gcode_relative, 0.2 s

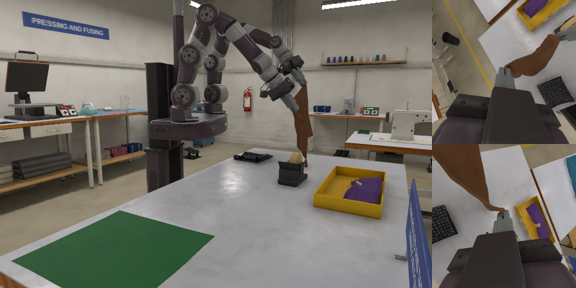R 490 -82 1111, 58 25 -78, 78 -44 44, 2. L 506 99 1214, 57 -18 -80, -73 -55 -41, 2. Base. Camera 594 -1331 1195, -33 93 -19, 94 33 0

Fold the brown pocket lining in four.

T1 G91 G1 X-7.2 Y-6.3 Z14.2 A-4.0 B0.5 C2.5 S0.0
T2 G91 G1 X-10.5 Y4.3 Z-3.5 A1.3 B0.0 C-3.9 S0.3
